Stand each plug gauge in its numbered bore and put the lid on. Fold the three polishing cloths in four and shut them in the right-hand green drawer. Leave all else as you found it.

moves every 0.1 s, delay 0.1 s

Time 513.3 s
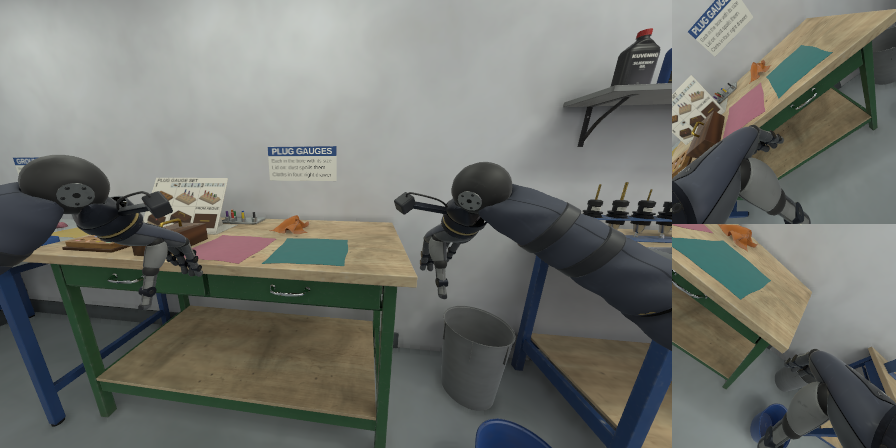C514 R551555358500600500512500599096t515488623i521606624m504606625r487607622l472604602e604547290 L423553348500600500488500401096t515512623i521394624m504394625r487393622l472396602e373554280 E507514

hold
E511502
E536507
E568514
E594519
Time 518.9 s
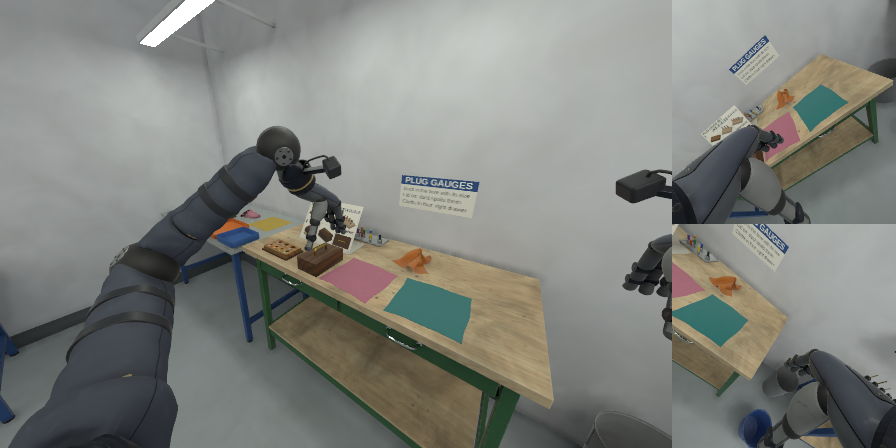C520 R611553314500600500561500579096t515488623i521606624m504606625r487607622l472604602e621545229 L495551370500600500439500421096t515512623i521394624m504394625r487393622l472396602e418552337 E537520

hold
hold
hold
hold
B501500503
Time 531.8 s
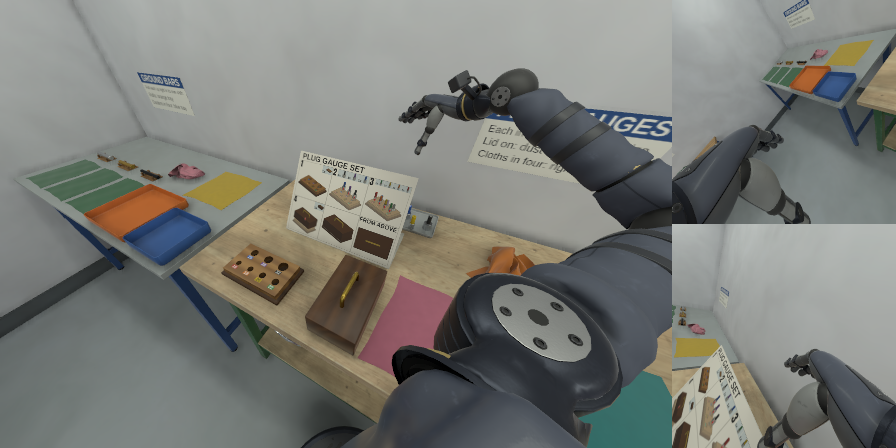C541 R553554399458587526484464592096t515488623i521606624m504606625r487607622l472604602e615551300 L359543253500600500566500425096t515512623i521394624m504394625r487393622l472396602e376543171 E459541

R544509473486510500500e508490469
R538506474487508500500
R532503475489507500500
R526502477491506500500
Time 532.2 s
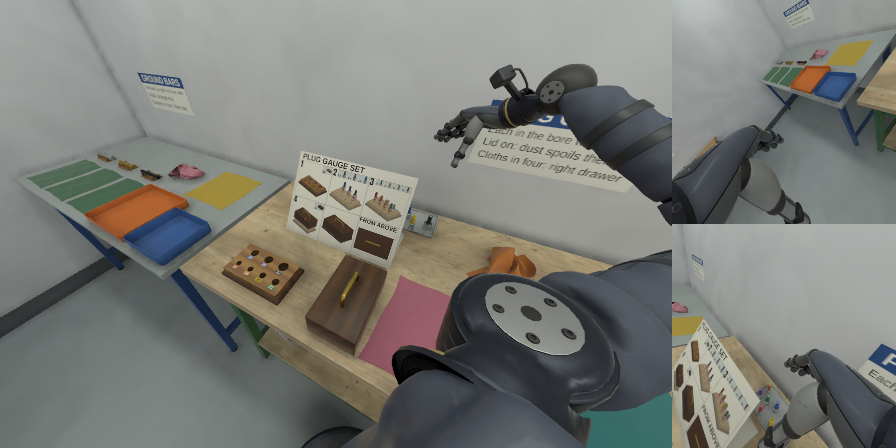C541 R572558387461591513498485599096t515488623i521606624m504606625r487607622l472604602e619547287 L359543253500600500566500425096t515512623i521394624m504394625r487393622l472396602e376543171 E459541

R521501480492505500500e502493481
R517500483493504500500e501492485
R513500487495503500500e500492489
R509500491496502500500e500495492
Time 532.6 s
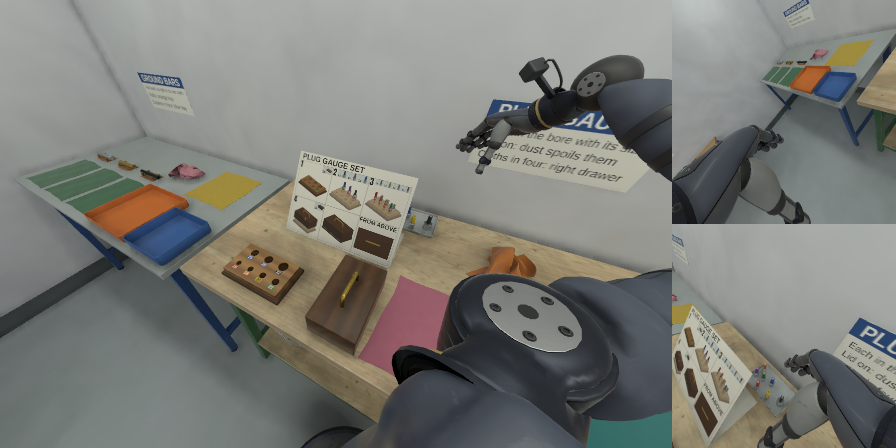C541 R582559378461592506506496600096t515488623i521606624m504606625r487607622l472604602e620544279 L359543253500600500566500425096t515512623i521394624m504394625r487393622l472396602e376543171 E459541

R505500495e500498496
R502499498499501500500e500499499
R501500499
hold
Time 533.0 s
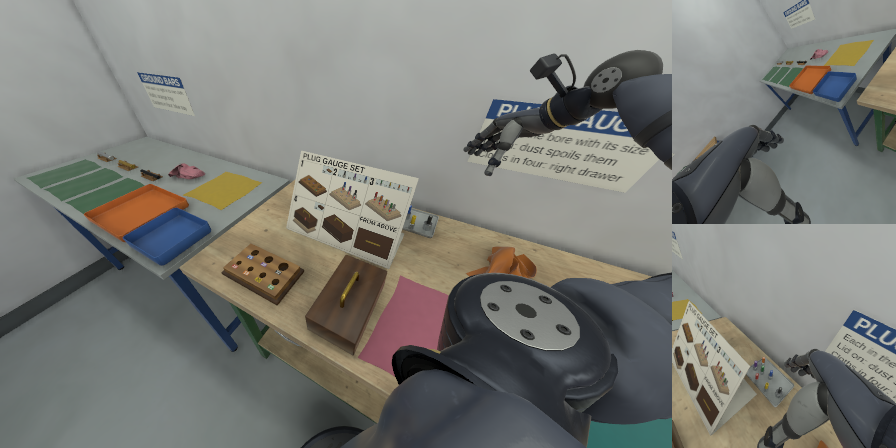C541 R585558375461592503508500600096t515488623i521606624m504606625r487607622l472604602e620543276 L359543253500600500566500425096t515512623i521394624m504394625r487393622l472396602e376543171 E459541

R500500500
hold
Ri499500500m500496500
Ri498500500m500476497r500484501l500495503
Ri496500500m501449480r500456492l502471507
Ri495500500m502444456r502437465l507442492
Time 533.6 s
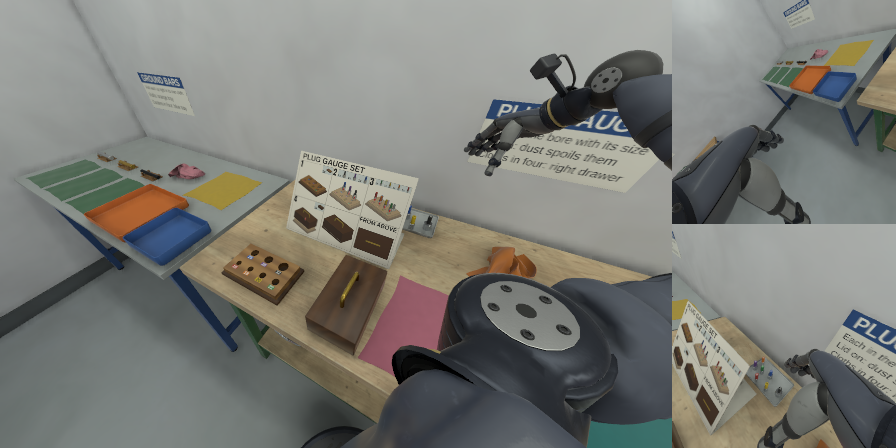C541 R585558375461592503508500600096t515488623i520606624m504599625r488604622l472604603e620543276 L359543253500600500566500425096t515512623i521394624m504394625r487393622l472396602e376543171 E459541

Rm502464456r503451448l507440463
Rm501487472r502477457l504465452
Rm501497491
Rm500499495l500501489
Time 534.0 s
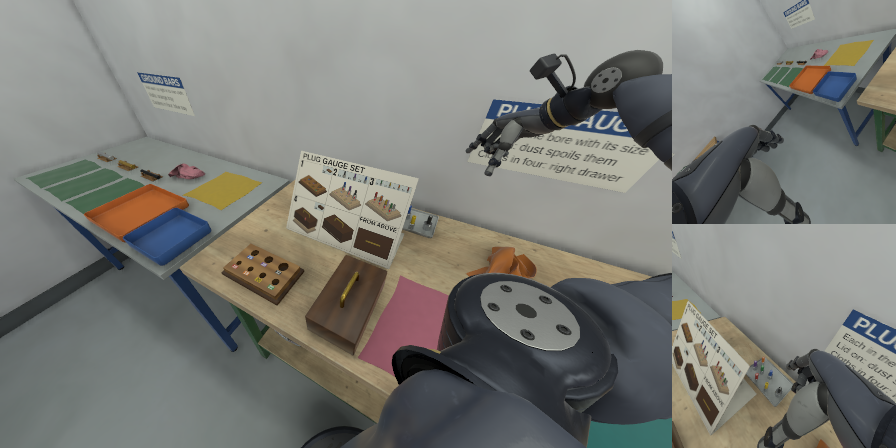C541 R585558375461592503508500600071t515488623i515604624m506545579r490540575l478537574e620543276 L359543253500600500566500425096t515512623i521394624m504394625r487393622l472396602e376543171 E459541

Rr500500498l501500498
R500504500r500500498l501500498e500504500 L500504500e500504500
R500512500l500501497e500512500 L500512500e500512500
R500519500r500500498l500500499e500520500 L500519500e500519500
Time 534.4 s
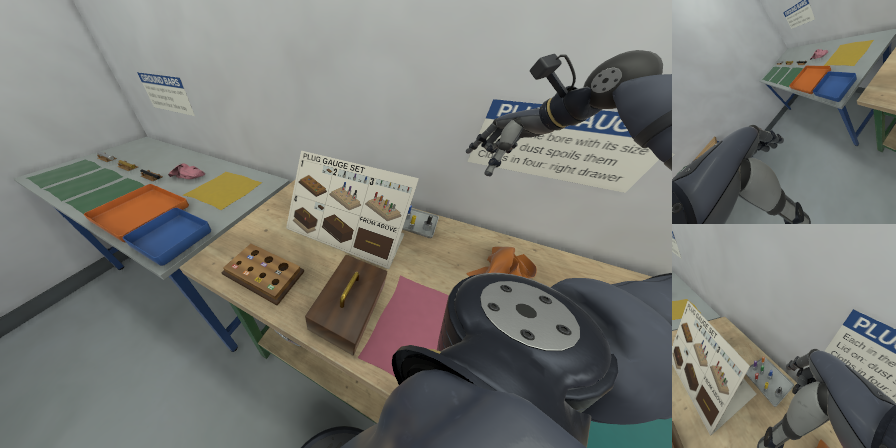C541 R585559375461592503508500600071t515488623i515604624m506544575r490540569l479538562e620543276 L359543253500600500566500425096t515512623i521394624m504394625r487393622l472396602e376543171 E459541

R500523500r500500498l500500499e500523500 L500523500e500523500
R500523500e500523500 L500523500e500523500
R500518500r500501499e500520500 L500518500e500520501
R500510500r500501499e500512500 L500510500e500511501
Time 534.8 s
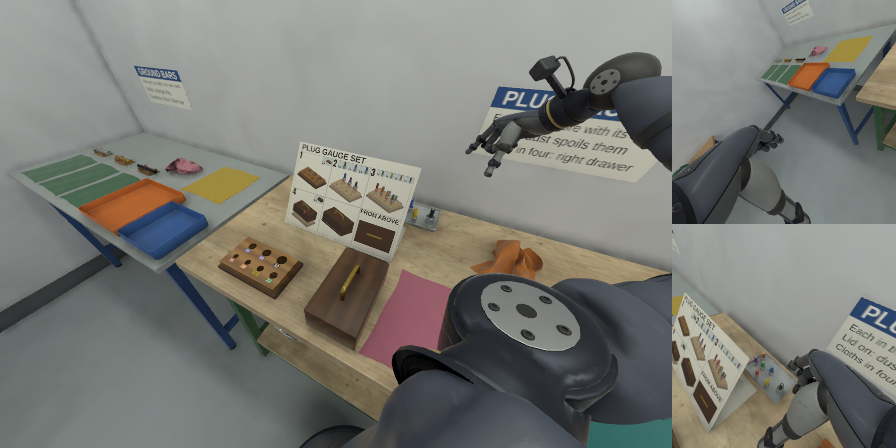C541 R585559375461592503508500600071t515488623i515604624m506544575r490539567l479539560e620543276 L359543253500600500566500425096t515512623i521394624m504394625r487393622l472396602e376544170 E459541

hold
hold
R501503502t500501500
R502507504500499500500t500503501i500499500
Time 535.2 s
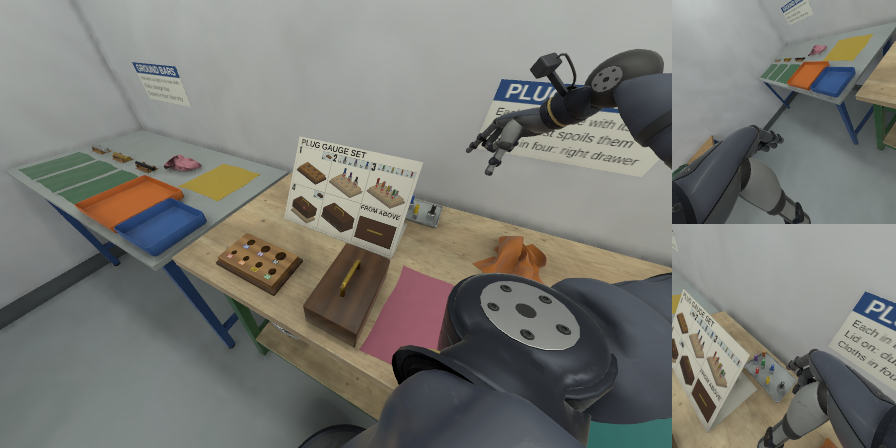C541 R585558375461592503508500600071t515488623i515604624m506544575r490540566l479539559e620543277 L359542253500600500566500425096t515512623i521394624m504394625r487393622l472396602e376543171 E459541

R503513509500498499500t500506502i500494502m500500499
R505519515500498499500t500506501i500497501 L500500500
R507526521500497499500t500506501i500499500
R509531524500497498500t500510502i500494501m500500498r500500498l500501498
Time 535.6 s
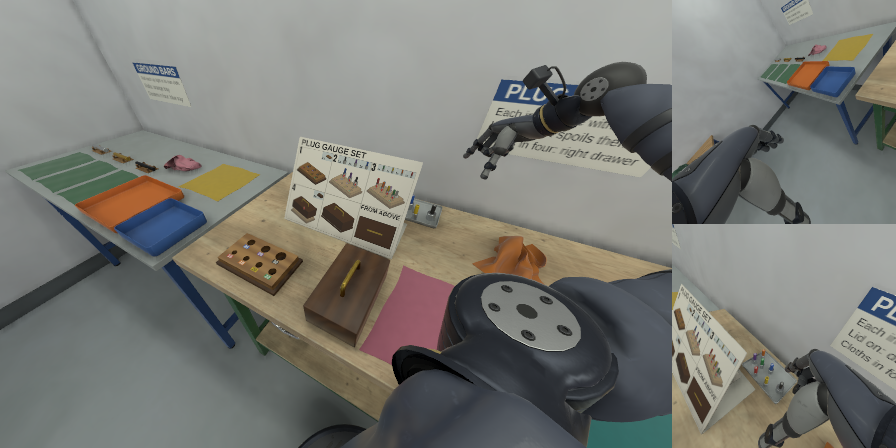C541 R586563379462592502506500600063t515493625i515598626m506544574r490540566l479539559e620544279 L359543253500600500566500425096t515512623i521394624m504394625r487393622l472396602e376543171 E459541

R510533526501497498500t500504500i500498500m500500501r501500500l500501500
R510533525501496498500i500497499m500500501r500500501l500500501
R508528521500497498500r500500501
R506522517500498498500t500501499i500498499
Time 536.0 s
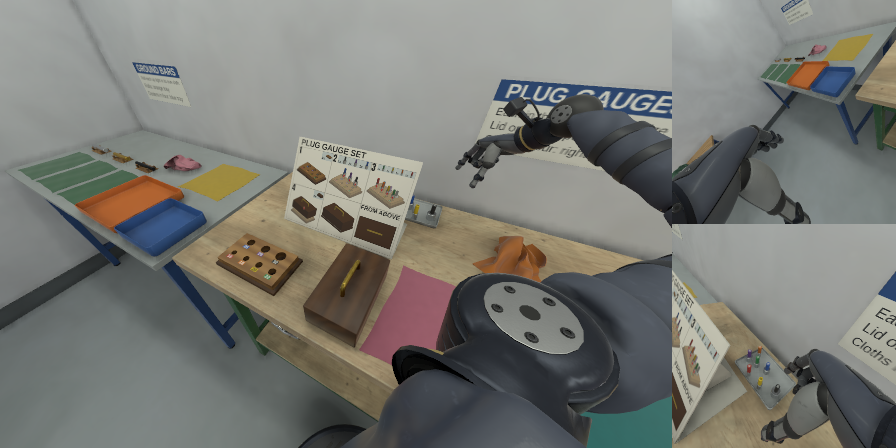C541 R590577389464593500500500600054t515500625i516595626m506544574r490540566l479539559e619548287 L359543253500600500566500425096t515512623i521394624m504394625r487393622l472396602e376543171 E459541

R504514511t499503500i499497500
R502509506500499499500t499502500i499498500
Rt500505501i500492501m500500499r500500499l501500499
R501501501t500501500i500499500m501500500r500500499l501500500
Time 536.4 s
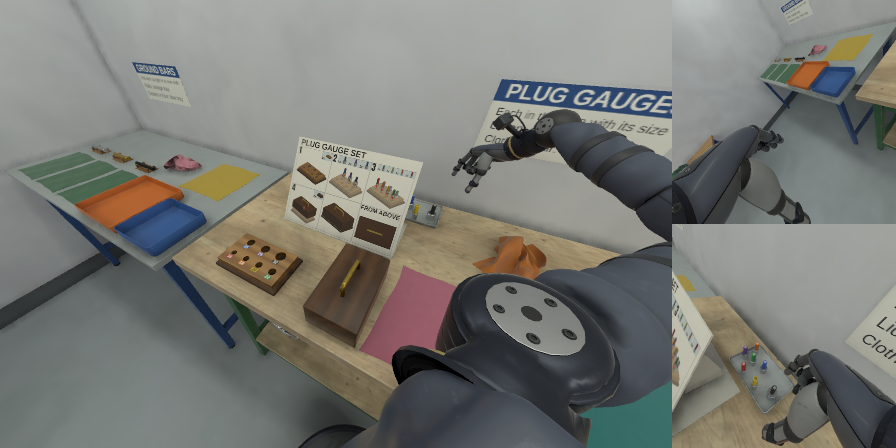C541 R592584395466594499498500600051t515502625i515592625m506544574r490540566l478539560e618549292 L359543253500600500566500425096t515512623i521394624m504394625r487393622l472396602e376543170 E459541

Rt500503500i500496500m500500499l500500499
R500500500t500507500i500493500m500500497r500500498l500500498
Rt500498500i500499500m499500500r500500501l500500501
R500502501t500498500i500503500m500500501r500500501l500500501
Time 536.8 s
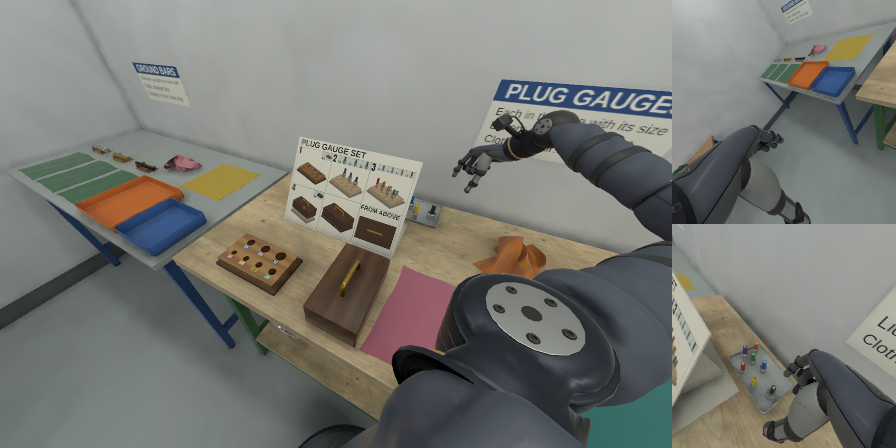C541 R592585395466594499498500600045t515505625i515587626m506544573r490540565l479539559e618549293 L359543253500600500566500425096t515512623i521394624m504394625r487393622l472396602e376543171 E459541

R500505503t500499499i500504499
R499511506501499499500
R499516510501498499500t500500499i500497500
R499522514500497499500t500501500
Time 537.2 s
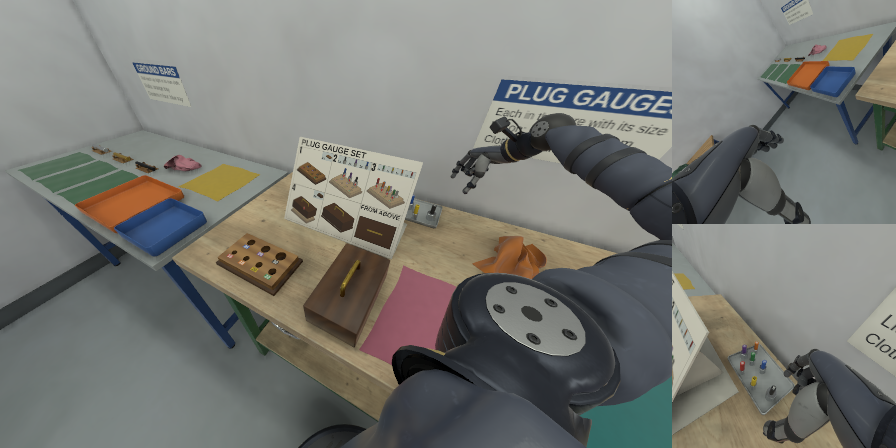C541 R592587396466594499497500600045t515506624i515588625m506544574r490540566l478539560e618550294 L359543253500600500566500425096t515512623i521394624m504394625r487393622l472396602e376543171 E459541

R499526517500496498500t500506500i500492500r500500499l500500499
R498529518500496498500t500504500i500497500r499500500l501500500
R499528517500497498500t500505500i500495500r499500500
R499524515501498498500t500504500i500496500r500500501
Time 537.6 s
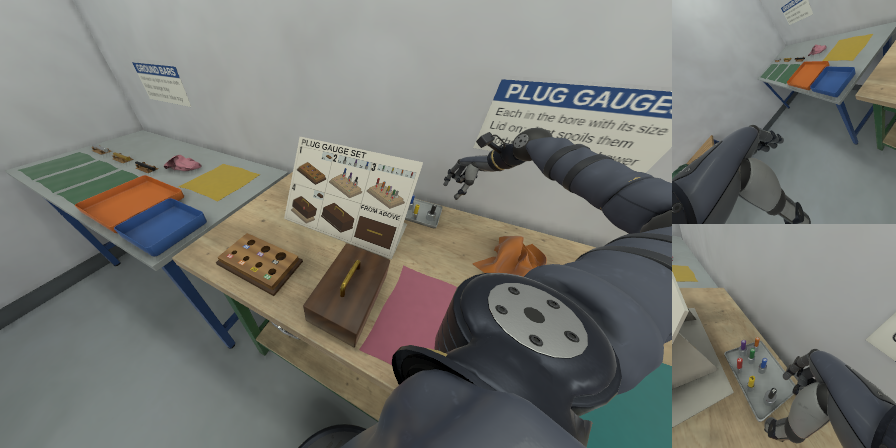C541 R592598403469595497492500600038t515509624i515582625m506544574r490540566l478539559e615552301 L359543253500600500566500425096t515512623i521394624m504394625r487393622l472396602e376543171 E459541

R499518512501498499500t500504500
R499512507t500504500
R500507504500499499500t500501500i500498500
R500503502t500506500i500493500m500500499r500500498l500500499
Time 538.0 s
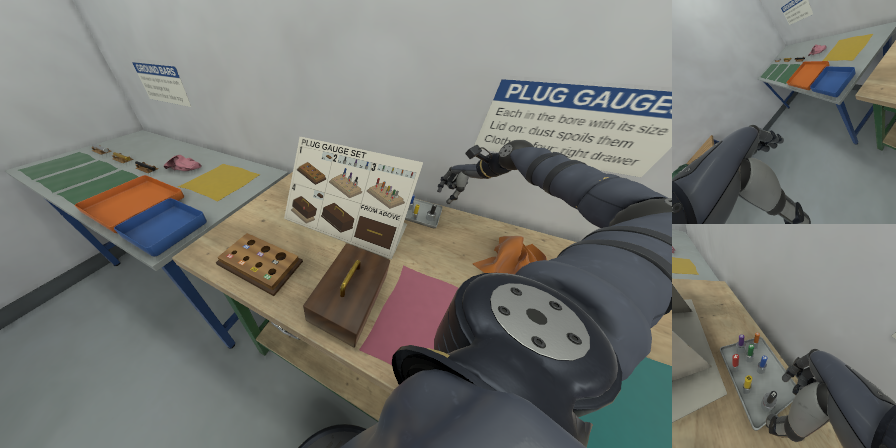C541 R591606408470595497489500599032t515513624i515578625m506544574r490540567l479539560e613554307 L359543253500600500566500425096t515512623i521394624m504394625r487393622l472396602e376543170 E459541

Rt500501500i500498500m500500501r500500499l500500499
Rt500501500i500501500l500501500
R500500499m500500501r500500501l500500501
R500501500t500501500i500501500
R500503501
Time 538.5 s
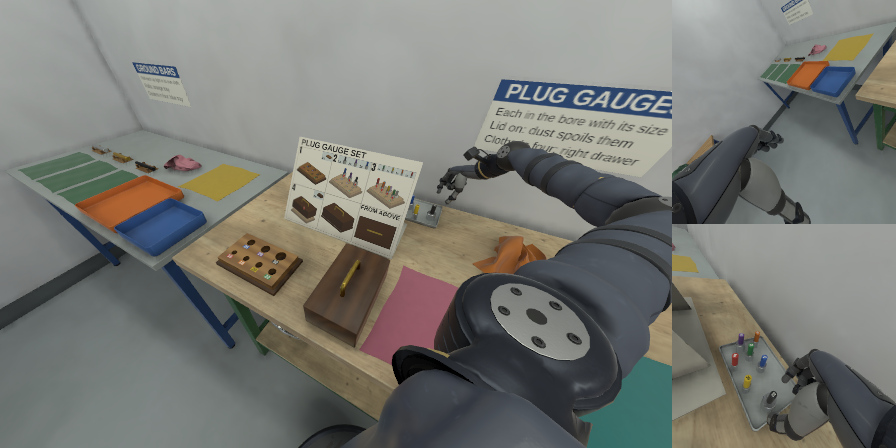C541 R592607409471596497488500599029t515516624i515577625m506544575r490540566l479539559e613554308 L359543253500600500566500425096t515512623i521394624m504394625r487393622l472396602e376543171 E459541

R499505503t500504500i500497500
R498511507t500505500i500495500m500500499r500500499l500500499
R497516510t500503500i500497500r500500499
R497518511t500503500i500497500
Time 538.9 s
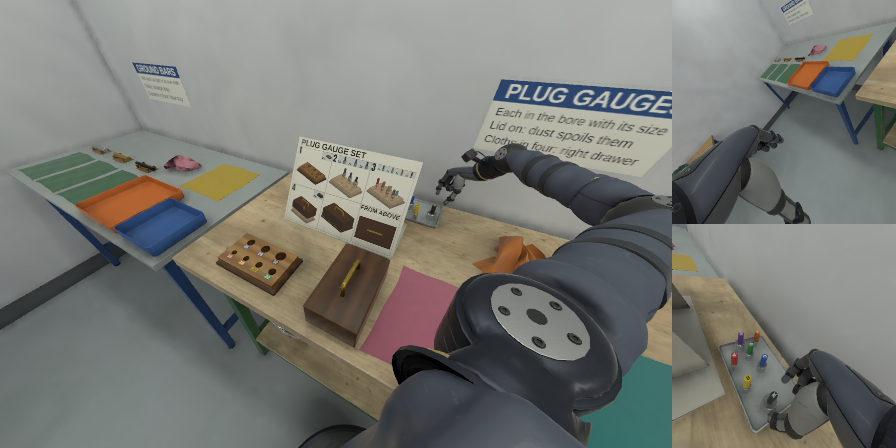C541 R591610410471596497488500599025t515519624i515574625m506544574r490540566l479539560e612554310 L359543253500600500566500425096t515512623i521394624m504394625r487393622l472396602e376543171 E459541

R498517509t501512498i501489498m500500498r500501498l501500499
R498516506t500502500i500497500m500500501r500500501l501500500
R499515503t500509498i501490498m500500499r500500499l500500499
R500514501t499496501i499504501m500500502r500500501l500500501
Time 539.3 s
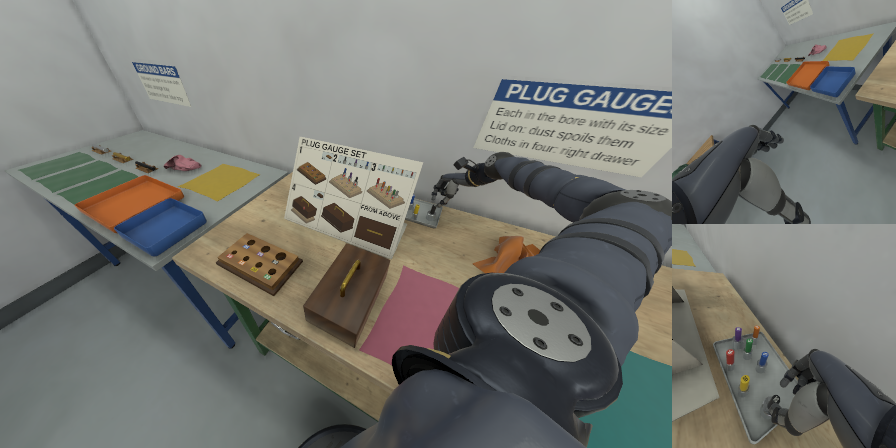C541 R590617414471596496488500599013t516527623i516567624m506544573r490540565l479539559e609555314 L359543253500600500566500425096t515512623i521394624m504394625r487393622l472396602e376543170 E459541

R500513500m500500501
R500511500t500495501i499506501r500500501
R500508500
hold
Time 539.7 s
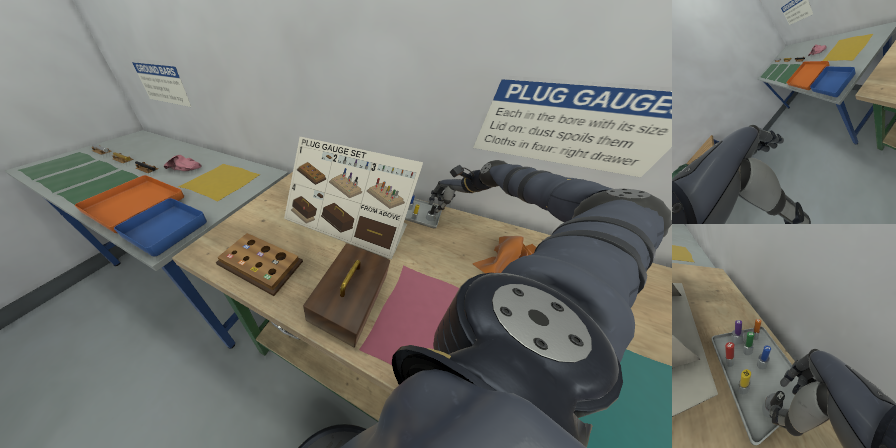C541 R590623414471596497488500599018t515524624i515570625m506543574r490540566l479539559e608556316 L359543253500600500566500425096t515512623i521394624m504394625r487393622l472396602e376543171 E459541

R500501499
hold
hold
Rt500504500i500496500
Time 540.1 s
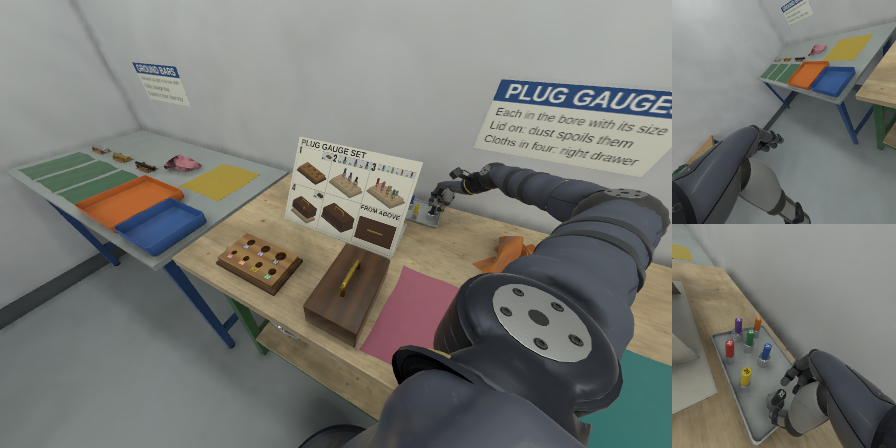C541 R590624414471596497488500599019t515523624i515571625m506543574r490540566l479539560e608556316 L359543253500600500566500425096t515512623i521394624m504394625r487393622l472396602e376543171 E459541

Ri500497500
Rt501512498i502489498m500500498r500500498l500500498
Rt500502500i500497500m499500500r499500500l501500500
Rt500508498i501492498m500500498r500500498l500500499
Rt501514496i501487496m500500497r500500497l500501498
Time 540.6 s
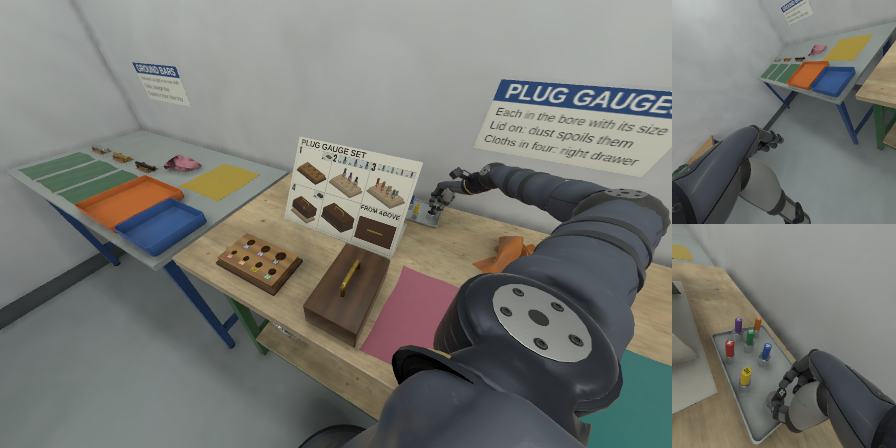C541 R590624414471596497488500599007t516531623i516563624m506543573r490540565l479539558e608556316 L359543253500600500566500425096t515512623i521394624m504394625r487393622l472396602e376543171 E459541

Rt502524491i503477491l501500497
Rt502522491i503480491m500500497r500500497l501501497
Rt502523491i504478491m500500497r500500497l501501498
Rm500500497l500500498
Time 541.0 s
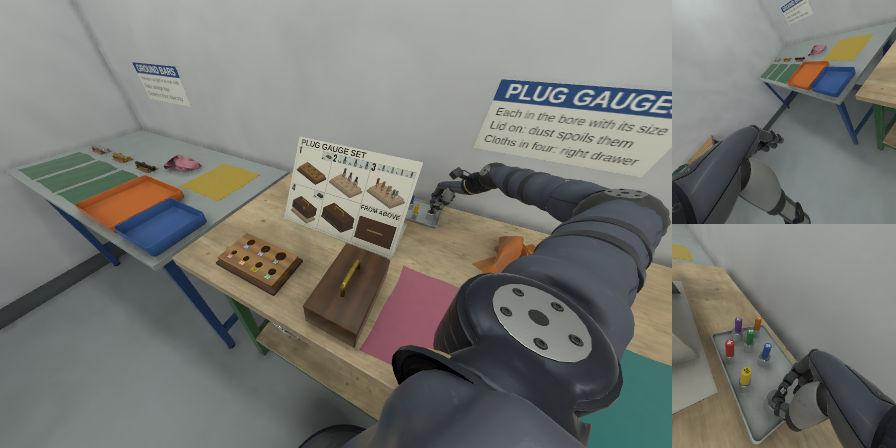C541 R590624414471596497488500599001t515535622i516559623m506543570r490540562l479539556e608556316 L359543253500600500566500425096t515512623i521394624m504394625r487393622l472396602e376543171 E459541

Rt503523491m500500497r500500497l500500498
Rt503524490i503478490m500500497l500500498
Rm500500497r500501497l500501498
hold
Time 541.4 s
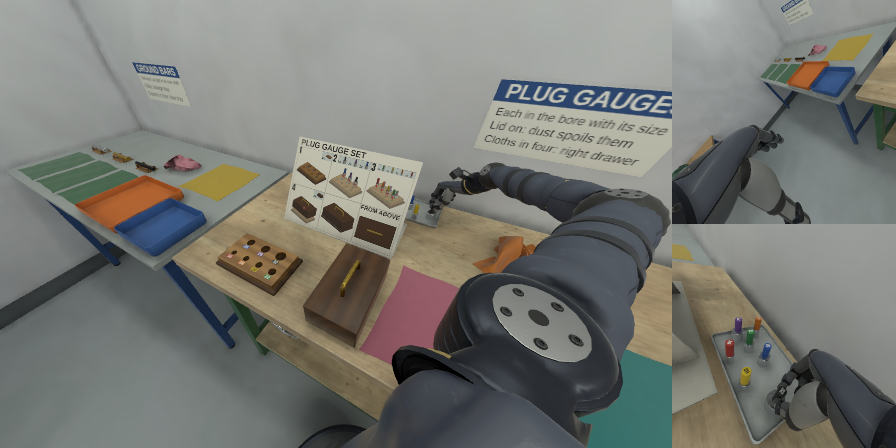C541 R590624414471596497488500599001t515535623i518558624m506544566r490540559l479540553e608556316 L359543253500600500566500425096t515512623i521394624m504394625r487393622l472396602e376543171 E459541

R500497499m500501498l500501498
R500493499
R500487500t505523490r499501499l500501499
R500483499
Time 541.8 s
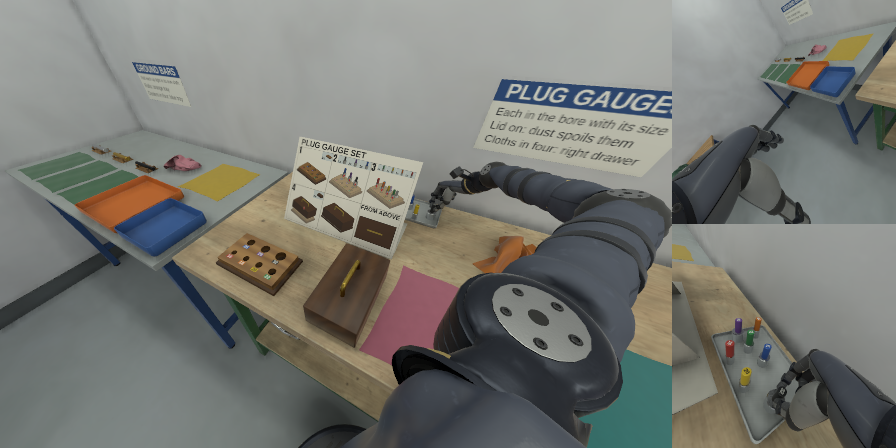C542 R590623414471596497488500599001t513535623i519558624m506544564r490541557l478541551e608556315 L359543253500600500566500425096t515512623i521394624m504394625r487393622l472396602e376543170 E459541

R501480497t507520492i501481491m500501499r500502499
R502480495t507522491i501479490
R503479491t507523490i501478489
R504478486t507525490i501476489
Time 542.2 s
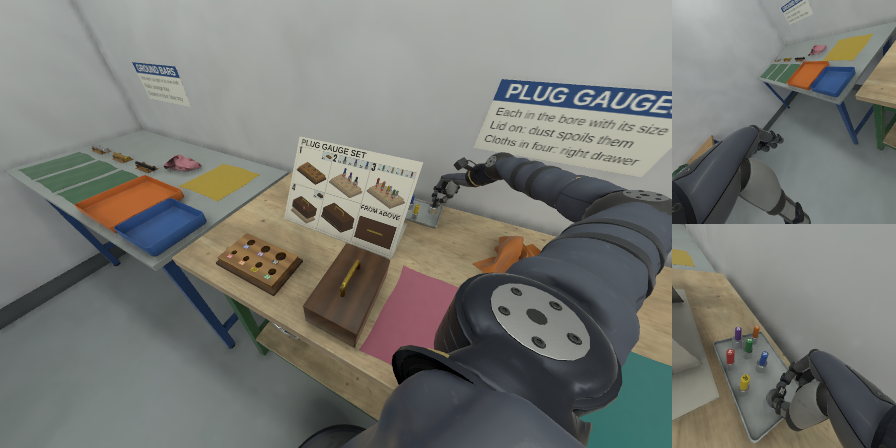C541 R590615413471596497488500599002t514535623i520558624m506545563r490543556l478542551e610555313 L359543253500600500566500425096t515512623i521394624m504394625r487393622l472396602e376543170 E459541

R505479484
R504482486e509502485
R503487490e505503488
R502492494e503501493
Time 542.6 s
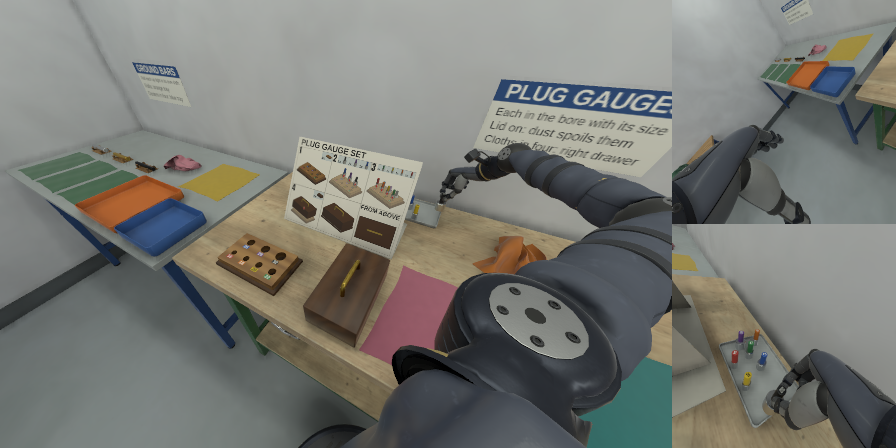C541 R592607407471596497488500599002t518535623i516559624m506545562r490543556l478542551e613554306 L359543253500600500566500425096t515512623i521394624m504394625r487393622l472396602e376543171 E459541

Rt501524490e501499498
hold
hold
R500499499
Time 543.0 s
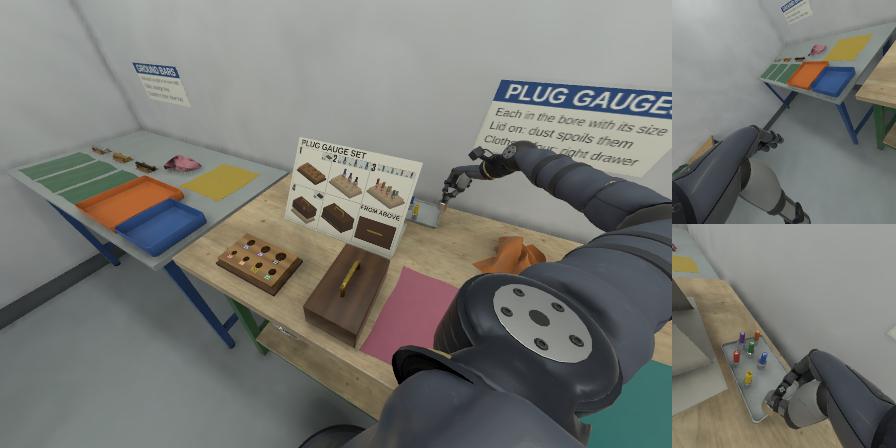C541 R593605406471596497488500599002t519535623i516559624m506545562r490543556l478542551e614554304 L359543253500600500566500425096t515512623i521394624m504394625r487393622l472396602e376543170 E459541

hold
R499497496t500524489 L500502501
R497495492 L501504504500501500500
R494493485 L503508508500503499500
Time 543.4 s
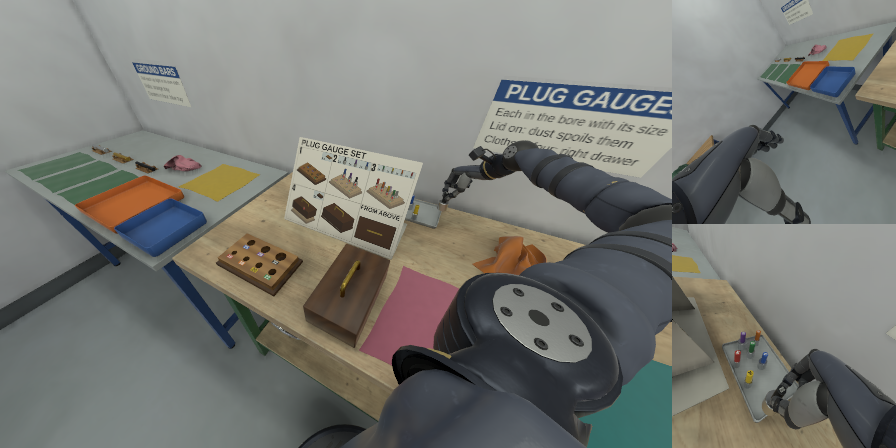C542 R592605405471596497488500599002t519535623i516559624m506545562r490543556l478542551e614554304 L359544253500600500566500425096t515512623i521394624m504394625r487393622l472396602e376543170 E459541

R492490477 L504512512501505498500
R490486469500500501500t499524490i505475488 L505517517501506498500
R487482463 L507521521501507498500
R484481459 L508524525502508497500
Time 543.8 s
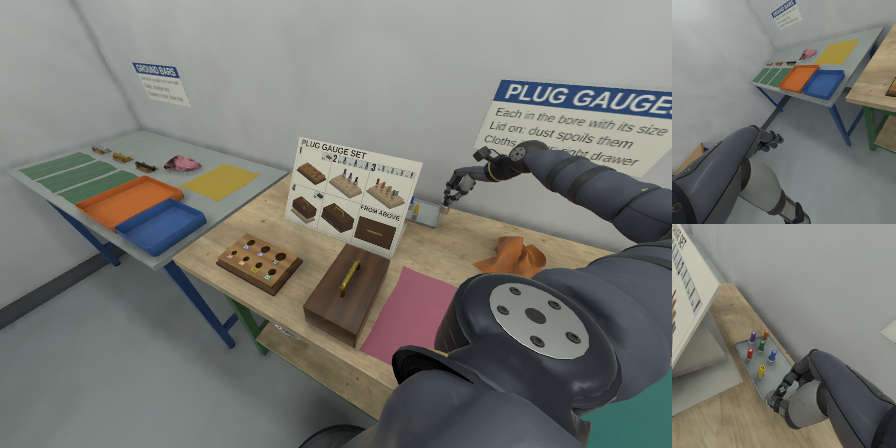C541 R589601394470595497488500599002t518536623i516559624m506545562r490543556l478542551e618552295 L361549260502600500560499420096t515512623i521394624m504394625r487393622l472396602e376545172 E459541

R481482459 L508526528502509497500
R476484461 L508528529502510497500
R471485464 L509528530502510497500
R465487469 L509527529502509497500
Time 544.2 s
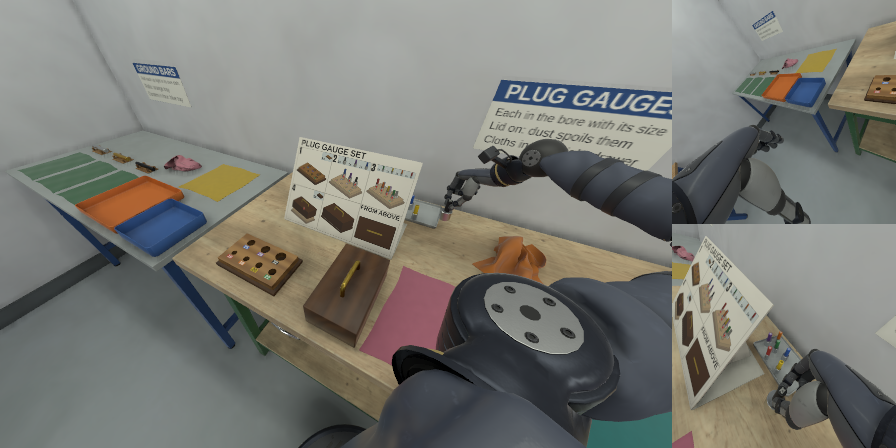C541 R580593377471596497489499599002t515535623i516559624m506545562r490543556l478542551e620548280 L365561272507600502548498412096t515512623i521394624m504394625r487393622l472396602e374548177 E459541

R461490473 L509527529502509497500
R457492477e499491496 L509528529501509497500
R456493480e499494502 L509528530501510497500
R454495485 L509527530502510497500
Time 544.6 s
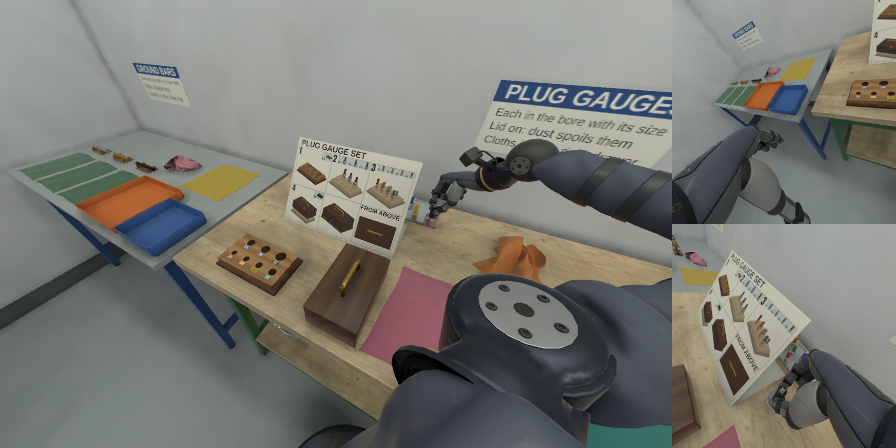C541 R563589366470595497489499599002t515535623i516559624m506545562r490543556l478542551e620542274 L369572284512599502536498407096t515512623i521394624m504394625r487393622l472396602e372553185 E459541

R453496491 L509527529502509497500
R451497498 L509527529502509497500
R451498503 L509527529502509498500e500511522
R452500509e489508550 L509526527502509498500e502510520
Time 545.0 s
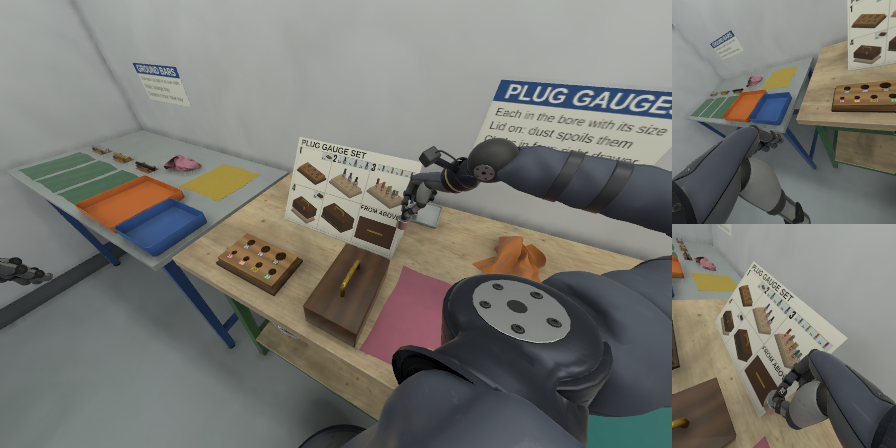C541 R542588363470595497488500599002t515535623i516559624m506545562r490543556l478542551e619540283 L373584297517599503522499402096t515512623i521394624m504394625r487393622l472396602e371558194 E459541

R453501513 L510525523502508497500
R453501514 L509522519501506497500
R453501513 L508518517501505498500
R453502510 L507517515501505499500
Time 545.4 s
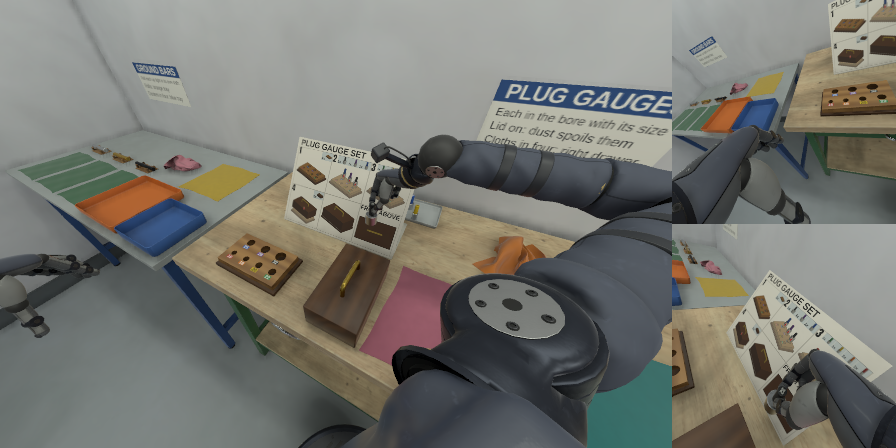C542 R522588368470595496488500599002t514535623i516559624m506545562r490543556l478542551e613544305 L377594306521598502511500401096t515512623i521394624m504394625r487393622l472396602e372563202 E459541

R453504508 L508518514501505498500
R452506504 L508518514500504498500
R452508500 L508517514500504498500
R452510496 L509518514501504498500
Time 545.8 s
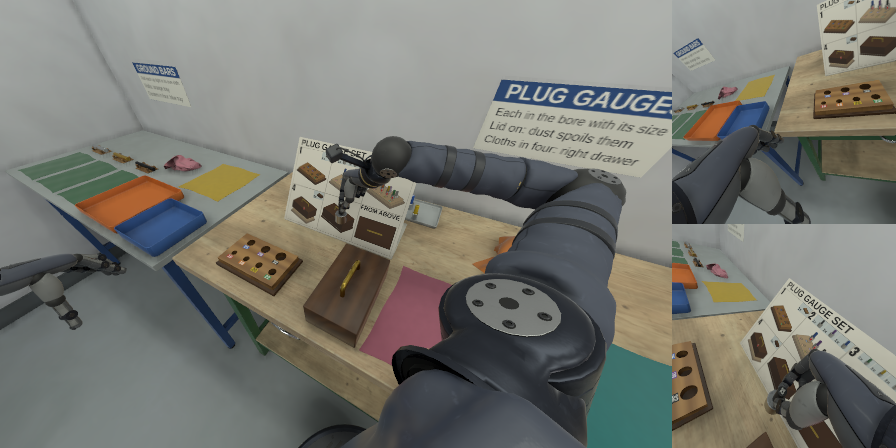C541 R502591371470595496488500599002t514536623i516559624m506545562r490543556l478542551e600553326 L381602313523597501504500400096t515512623i521394624m504394625r487393622l472396602e373567209 E459541

R453511493 L509518513501504498500
R453511491t505524490 L509518513501505498500
R454511491e455517525 L509517513501505498500
R458512492 L509518513501504498500e505507514
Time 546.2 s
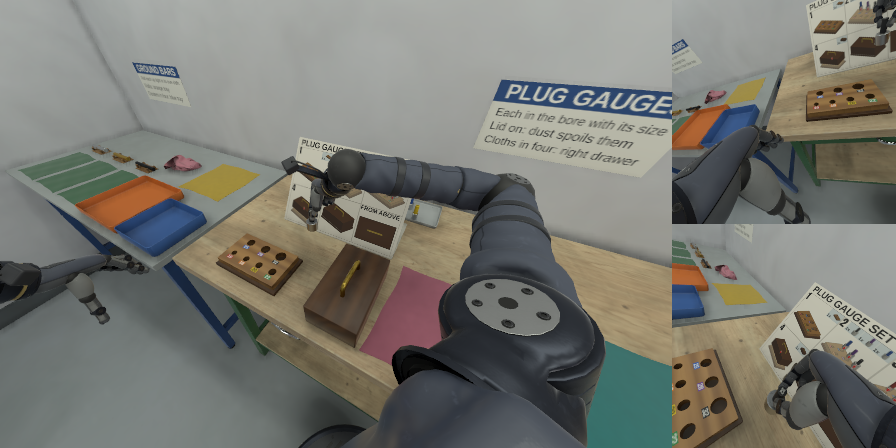C541 R481596369470595496488500599002t514535623i516559624m506545562r490543556l478542551e581563341 L385609319527596500497501400096t515512623i521394624m504394625r487393622l472396602e375571215 E459541

R463512493 L509518513500504499500
R470512493 L509517514500505499500
R477512493 L510518514501505498500
R483513493 L510518513501504498500
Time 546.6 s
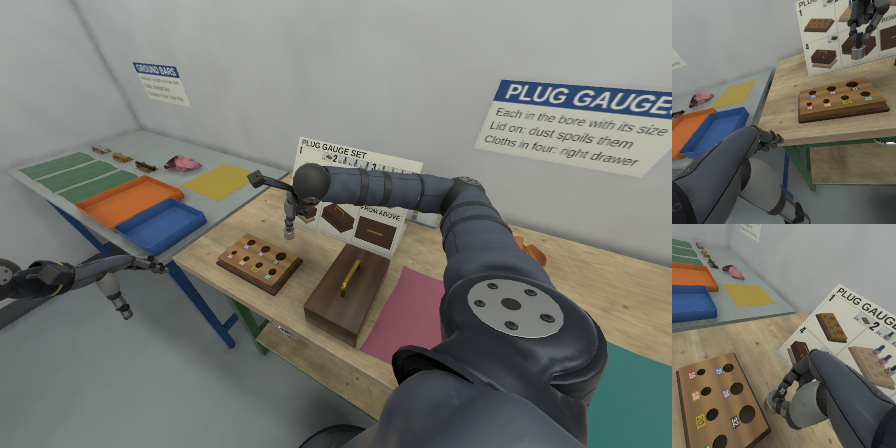C541 R467601366470595497488500599002t514535623i516559624m506545562r490543556l478542551e565568347 L389617325529596498490501401096t515512623i521394624m504394625r487393622l472396602e378575222 E459541

R485515493 L509518513501504498500
R488516492 L508516512501504498500
R490517492 L508515511500504499500
R493514494 L506510508
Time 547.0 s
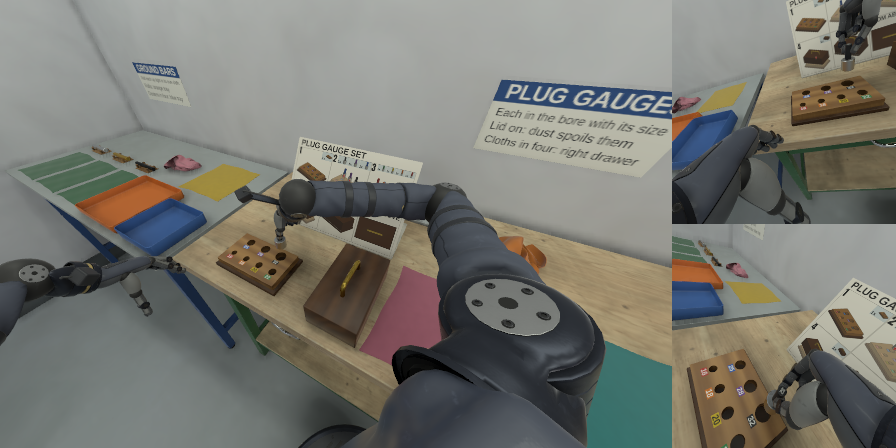C541 R460608363470595497488500599002t514535623i516559624m506545562r490543556l478542551e558573349 L393625330532595498484503401096t515512623i521394624m504394625r487393622l472396602e382579229 E459541

R496509496 L504506505500501499500
hold
R499500498
hold
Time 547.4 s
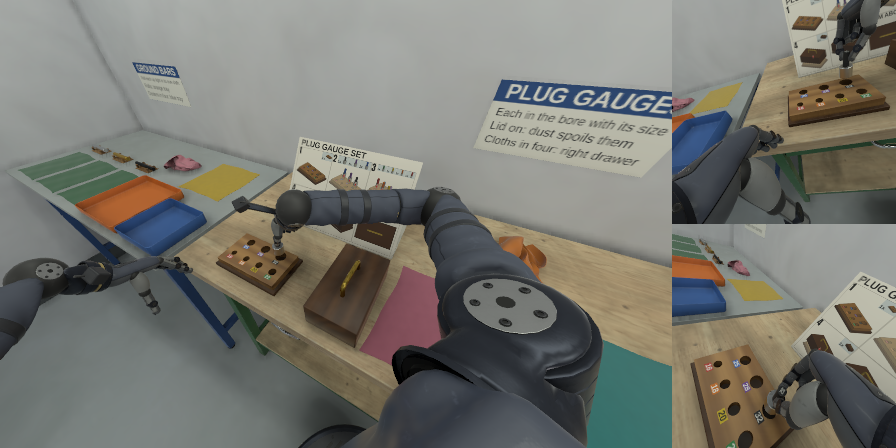C541 R459612362470595497488500599002t514535623i516559624m506545562r490543556l478542551e556575348 L394627332533594497482503402096t515512623i521394624m504394625r487393622l472396602e385581232 E459541

R500499500
hold
hold
R501501500
R501503499
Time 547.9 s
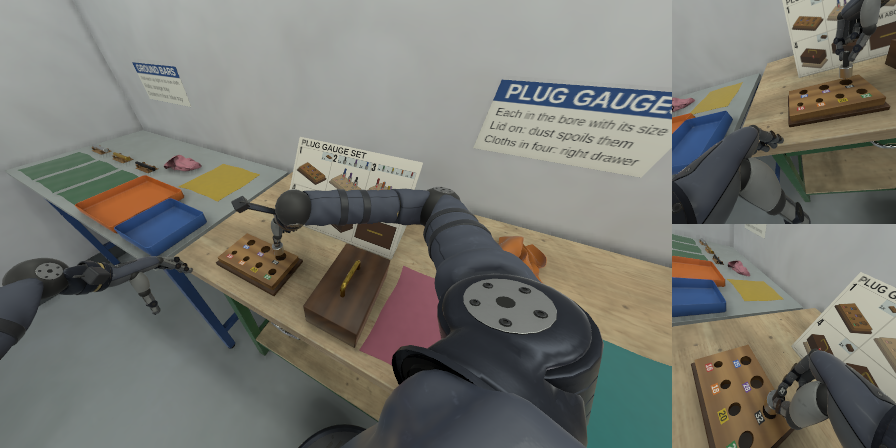C541 R459612361470595497488500599002t514535623i516559624m506545562r490543556l478542551e556575348 L394627332533594497482503402096t515512623i521394624m504394625r487393622l472396602e385581232 E459541

R502505499500500501500t506524489
R502506499
R502506499
R501504499501500501500
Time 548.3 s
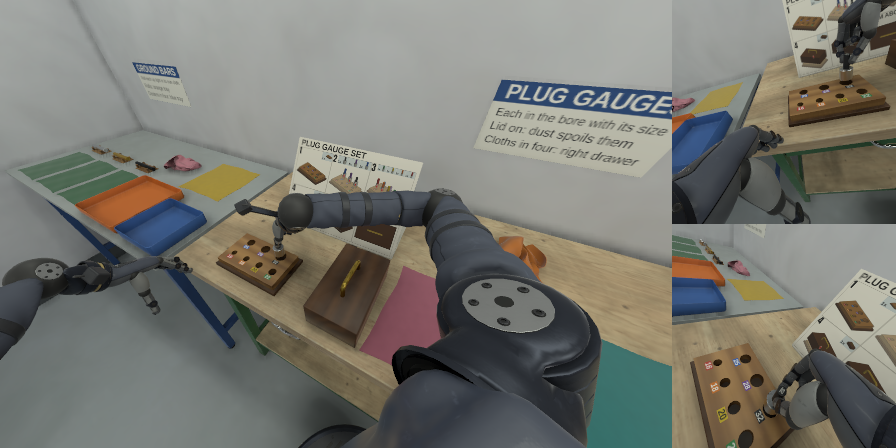C541 R459614361469595497488500599002t515535623i516559624m506545562r490543556l478542551e557576348 L394627332533594497482503402096t515512623i521394624m504394625r487393622l472396602e385581232 E459541

R501502500
R501500500500500500500
hold
Rt503524490
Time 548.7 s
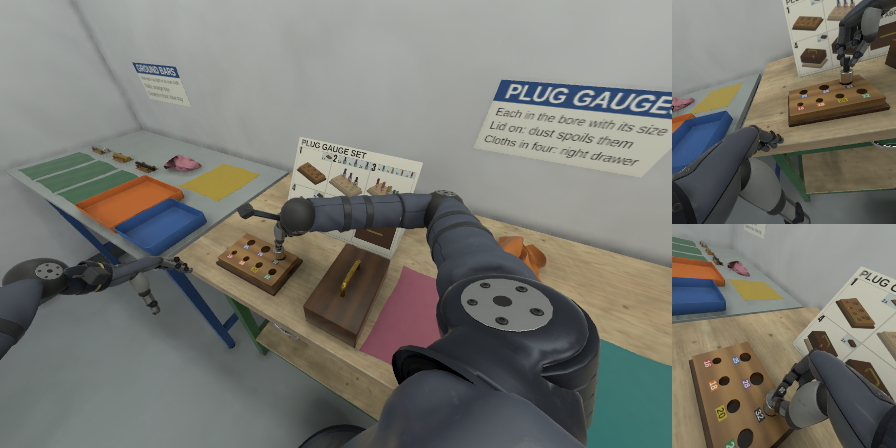C541 R460615361469595497488499599002t516535623i516559624m506545562r490543556l478542551e558577348 L394627332533594497482503402096t515512623i521394624m504394625r487393622l472396602e385581232 E459541

hold
R500499499501500500500
R500500498502500499500
R500501498504500499500
